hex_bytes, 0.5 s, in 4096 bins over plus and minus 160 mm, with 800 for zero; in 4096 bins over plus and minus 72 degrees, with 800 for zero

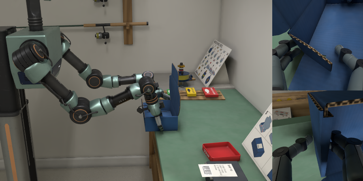R 107 637 1376, 28 93 21, -3 -21 98, 18, tips 0 -19 144, 12 16 145, -12 16 145. L 143 638 1611, 35 50 -79, -94 20 -29, 73, tips 0 45 145, 12 -45 146, -12 -44 147. Base. Camera 664, -1 31 95, 100 2 0

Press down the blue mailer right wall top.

7ED8377CB792801823CE68007F180B80081C80B80080C80B8008008008008008006EF800800800800800800800800800800800800
